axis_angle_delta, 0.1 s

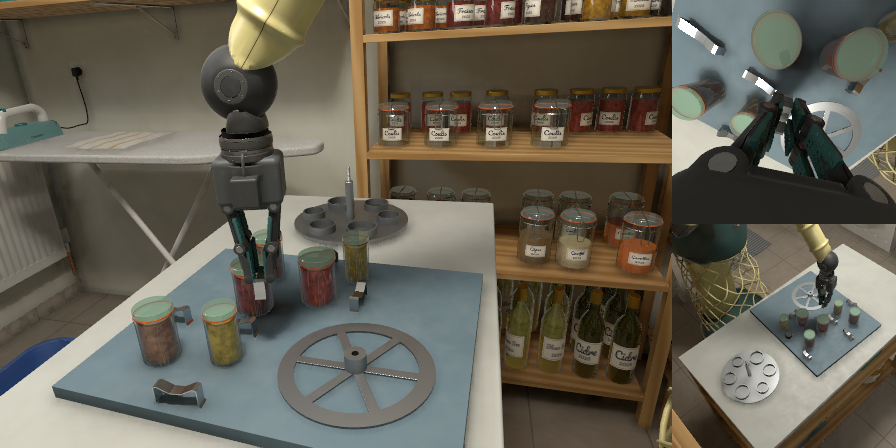R 761 -83 132, 1 0 -100, -100 -6 -1, 13. Base. Camera 614 481 410, 7 -93 -37, -100 -6 -6

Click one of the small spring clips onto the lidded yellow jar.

position: 2.3 2.1 1.9; rotation: 0.00 0.00 1.00 5.0; gripper: 0.0
base: 0.0 0.0 0.0
